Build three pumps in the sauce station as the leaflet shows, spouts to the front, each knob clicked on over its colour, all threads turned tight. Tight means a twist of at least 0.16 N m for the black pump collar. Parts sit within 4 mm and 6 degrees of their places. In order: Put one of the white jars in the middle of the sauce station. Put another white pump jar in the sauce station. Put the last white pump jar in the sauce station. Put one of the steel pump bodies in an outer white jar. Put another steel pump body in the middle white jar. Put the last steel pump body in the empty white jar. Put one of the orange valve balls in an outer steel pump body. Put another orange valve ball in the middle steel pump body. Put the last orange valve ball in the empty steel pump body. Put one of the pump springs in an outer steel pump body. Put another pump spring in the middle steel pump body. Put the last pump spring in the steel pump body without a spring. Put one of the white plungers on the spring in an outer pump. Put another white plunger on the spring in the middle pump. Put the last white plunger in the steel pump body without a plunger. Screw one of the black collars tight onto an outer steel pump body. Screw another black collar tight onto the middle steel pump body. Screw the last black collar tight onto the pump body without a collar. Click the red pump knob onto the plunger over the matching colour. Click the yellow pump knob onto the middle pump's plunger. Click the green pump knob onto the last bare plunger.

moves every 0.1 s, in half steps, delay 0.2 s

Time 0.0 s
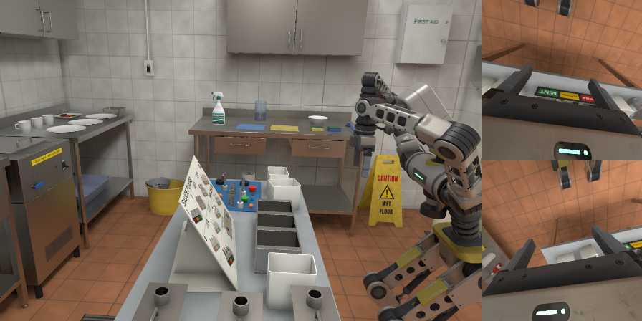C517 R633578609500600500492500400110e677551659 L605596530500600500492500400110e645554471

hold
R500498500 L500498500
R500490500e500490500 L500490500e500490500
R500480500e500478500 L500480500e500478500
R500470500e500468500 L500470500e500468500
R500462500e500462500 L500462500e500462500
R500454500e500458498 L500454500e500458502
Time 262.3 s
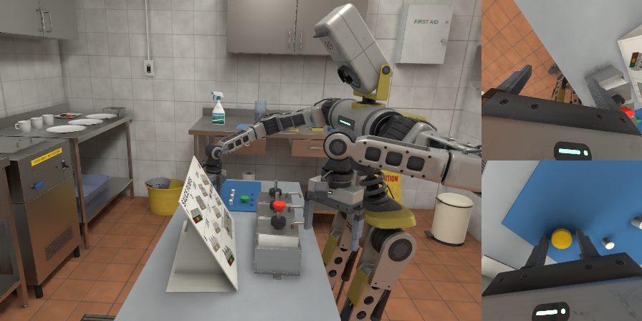C517 R474653590500600499557501582054e534574623 L552601423500600500433500574110e620554398

R500498500502500500477
hold
hold
hold
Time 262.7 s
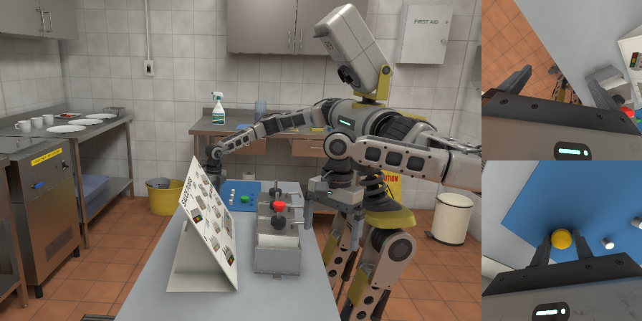C517 R474653590500600500557500582037e534574623 L552601423500600500433500574110e620554398

hold
R500500500500500500493
R500500500500500500504
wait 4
R502478498
R506454490
R521434468498498500500
R541428445500494500500
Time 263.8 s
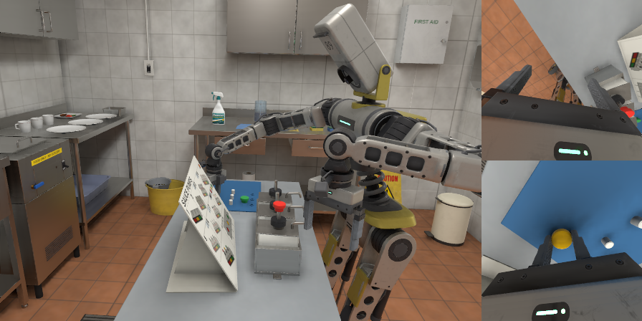C517 R475651590500600500557500582036e534574624 L552601423500600500433500574110e620554398

R554426430500492498500
R558428423500492498500
R561430418500490498500e488472494
R562432414500490498500
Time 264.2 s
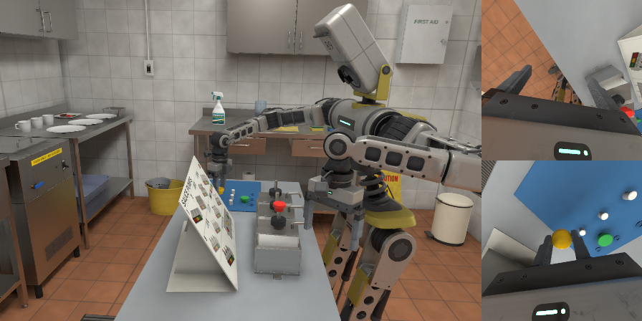C517 R482636580499600500554500584036e535568627 L552601423500600500433500574110e620554398

R564434411500490498500
R566438411500490500500
R568444411500490498500
R567448409500490498500
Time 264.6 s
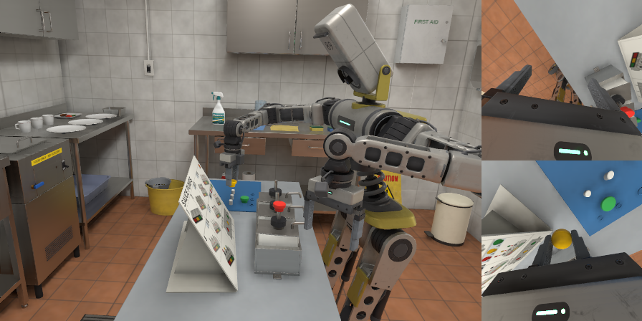C517 R496621561500600500548501588036e532563624 L552601423500600500433500574110e620554398

R569456406500490498500
R570464404500490500500
R572470403500490500500
R572474403500490500500
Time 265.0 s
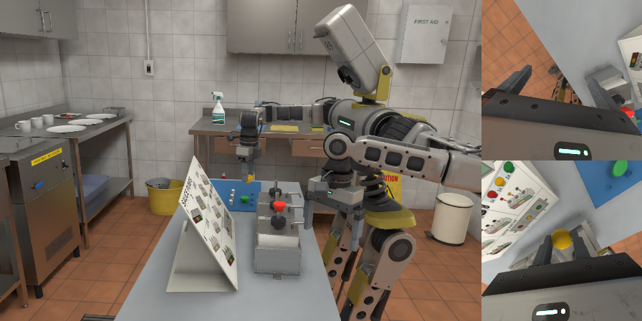C517 R510610542500600500541500591036e525560612 L552601423500600500433500574110e620554398

R567480409500490498500
R559484419500490498500
R544496443
R527506465498496500500
